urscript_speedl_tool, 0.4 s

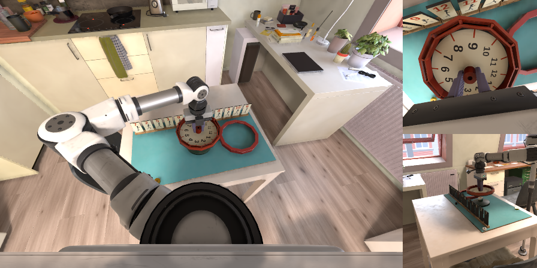R -14 542 420, 1 100 0, 98 -1 21, 26. Base. Head 0 54. Camera 1422, 0 81 59, 100 0 0

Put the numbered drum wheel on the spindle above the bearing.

speedl(in_tool([0.001, 0.000, 0.027, 0.00, 0.00, 0.00]), a=5)
rq_move(255)
set_base([0.000, 0.000, 0.000])
set_head([0.00, 0.00])
